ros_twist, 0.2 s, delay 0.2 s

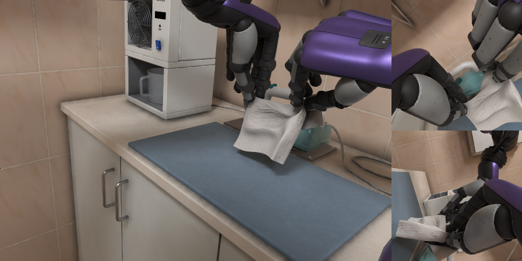R 822 -440 1038, 77 4 -64, 31 84 44, 0, tips 26 69 219, 37 93 221, 7 90 220, -22 88 213, -48 91 191. L 912 -342 1021, 18 -16 -97, -73 64 -24, 0, tips 26 -69 217, 37 -93 221, 7 -88 218, -22 -88 212, -48 -91 191. Camera 169 -255 1204, 93 5 -37, 8 -99 7

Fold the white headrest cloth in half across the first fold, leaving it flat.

right_twist: {linear: {x: -0.002, y: -0.006, z: -0.013}, angular: {x: -0.26, y: -0.24, z: 0.01}}
right_gripper: {position: 0.000}
right_thumb: {thumb_x: 0.000, thumb_y: 0.000, thumb_z: 0.000}
right_index: {index_x: 0.000, index_y: 0.000, index_z: 0.000}
right_middle: {middle_x: 0.000, middle_y: 0.000, middle_z: 0.000}
right_ring: {ring_x: 0.000, ring_y: 0.000, ring_z: 0.000}
right_little: {little_x: 0.000, little_y: 0.000, little_z: 0.000}
left_twist: {linear: {x: 0.000, y: 0.000, z: 0.000}, angular: {x: 0.00, y: 0.00, z: 0.00}}
left_gripper: {position: 0.000}
left_thumb: {thumb_x: 0.000, thumb_y: 0.000, thumb_z: 0.000}
left_index: {index_x: 0.000, index_y: 0.000, index_z: 0.000}
left_middle: {middle_x: 0.000, middle_y: 0.000, middle_z: 0.000}
left_ring: {ring_x: 0.000, ring_y: 0.000, ring_z: 0.000}
left_little: {little_x: 0.000, little_y: 0.000, little_z: 0.000}
